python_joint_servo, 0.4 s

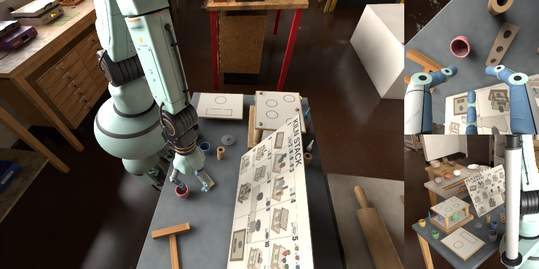R joints 41 24 139 -12 3 -59, 255 -256 98, 8 -16 -98, 87 49 -1, 61, tips 0 -39 146, 33 19 147, -33 19 147. Torso joints 312. Base. Camera 386 -554 705, -18 62 -76, 98 18 -9
arm.servo_j([0.721, 0.425, 2.422, -0.201, 0.058, -1.025])
arm.gripper.move(0.061)
arm.move_thumb(0.000, -0.039, 0.146)
arm.move_index(0.033, 0.019, 0.147)
arm.move_middle(-0.033, 0.019, 0.147)
torso.move(0.312)
base.move(0.000, 0.000, 0.000)

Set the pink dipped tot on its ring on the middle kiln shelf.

arm.servo_j([0.860, 0.471, 2.383, 0.198, 0.215, -1.532])
arm.move_middle(-0.034, 0.020, 0.147)
